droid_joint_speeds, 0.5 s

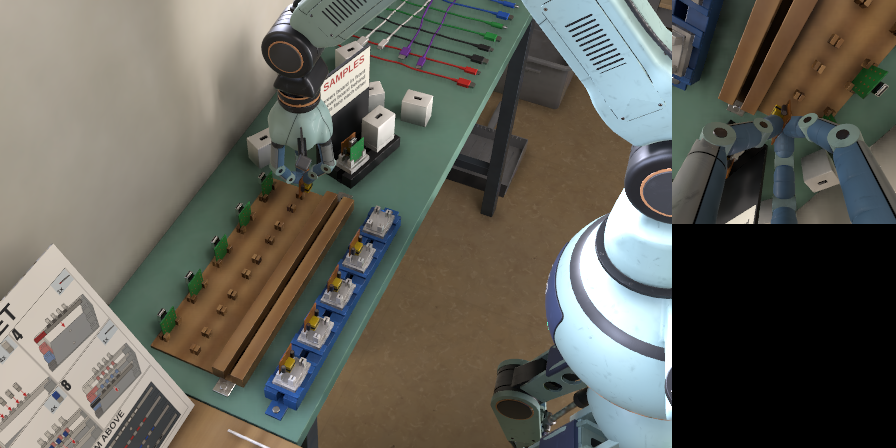R joints 7 28 105 1 39 4, 475 -64 81, 1 0 -100, 98 -21 1, 0, tips 0 -9 145, 6 4 144, -6 4 144. Torso joints 292. Base. Camera 215 805 1031, 15 -63 -76, -97 -23 0

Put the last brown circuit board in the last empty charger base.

[-0.04, -0.39, 0.66, 0.01, -0.24, 0.03, 1.00, 0.000, 0.000, 0.000, 0.000, 0.000, 0.000, 0.000, 0.000, 0.000, 0.000, 0.000, 0.000, 0.000]
